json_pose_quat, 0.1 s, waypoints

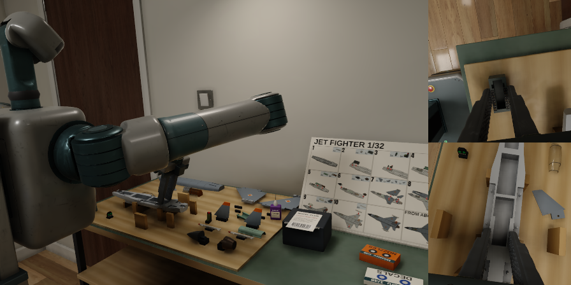R 493 19 880, 0 38 -93, 100 -1 0, 30. L 387 322 838, 0 0 -100, 100 -1 0, 27. Base. Camera -350 -816 1315, 80 57 -20, 57 -82 -6
{"right": {"position": [0.493, 0.019, 0.880], "rotation": [0.135, -0.696, -0.692, -0.136], "gripper": 0.030}, "left": {"position": [0.387, 0.322, 0.838], "rotation": [0.001, 0.709, 0.705, -0.001], "gripper": 0.027}, "base": [0.000, 0.000, 0.000]}

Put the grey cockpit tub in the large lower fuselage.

{"right": {"position": [0.493, 0.019, 0.877]}, "left": {"position": [0.428, 0.285, 0.886], "rotation": [0.001, 0.709, 0.705, 0.002], "gripper": 0.024}}
